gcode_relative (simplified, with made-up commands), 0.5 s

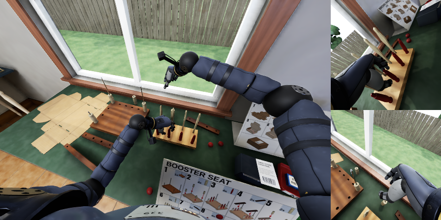R 645 72 311, -1 38 -92, 99 11 3, 25, tips 15 19 124, 15 74 125, 6 43 74, -10 40 66, -22 39 60. L 469 36 105, 13 -19 -97, -56 79 -23, 30, tips 15 -24 125, 24 -69 125, 6 -69 125, -10 -40 66, -21 -39 60. Base. Head 7 48. Camera 128 10 677, 66 8 -75, 12 -99 0

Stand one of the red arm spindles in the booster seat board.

T1 G91 G1 X0.0 Y0.0 Z0.0 A0.0 B0.0 C0.0 S25.4
T2 G91 G1 X3.1 Y-5.8 Z-25.8 A0.0 B0.0 C0.0 S30.3
